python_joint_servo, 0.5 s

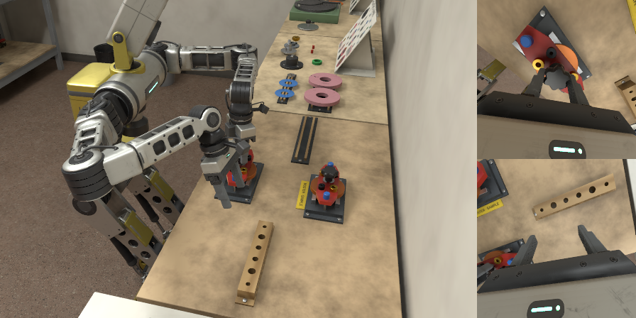R joints 109 71 -97 125 -97 87 64, 415 -291 953, 34 -7 -94, -19 -98 0, 80. L joints 93 8 -88 94 -87 93 119, 387 -39 900, 0 0 -100, 55 -83 0, 44. Torso joints 327. Base. Camera 582 -1145 1639, -15 82 -56, 98 18 1
right.servo_j([1.910, 1.239, -1.699, 2.177, -1.690, 1.517, 1.120])
right.gripper.move(0.080)
left.servo_j([1.618, 0.144, -1.531, 1.642, -1.521, 1.618, 2.084])
left.gripper.move(0.044)
torso.move(0.327)
base.move(0.000, 0.000, 0.000)

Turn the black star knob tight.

right.servo_j([1.909, 1.239, -1.699, 2.176, -1.690, 1.517, 1.119])
left.servo_j([1.605, 0.142, -1.517, 1.642, -1.536, 1.630, 0.987])
left.gripper.move(0.033)
